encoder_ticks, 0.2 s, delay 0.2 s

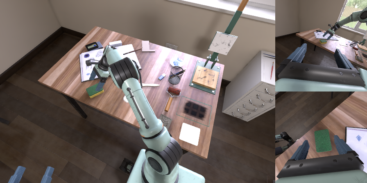R joints 15 36 -33 72 50 72 59, 428 -397 833, 33 52 -79, 84 -54 0, 85. L joints 14 6 2 134 85 63 30, 312 66 977, 40 -90 -16, -91 -41 6, 94. Torso joints 258. Camera -14 -63 1525, 23 -48 -85, -91 -42 0
2223,2455,1677,2868,2620,2864,2721,85,2209,2117,2074,3573,3018,2760,2391,94,258

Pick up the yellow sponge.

2230,2496,1694,2872,2642,2825,2699,85,2209,2117,2074,3573,3018,2761,2391,94,258
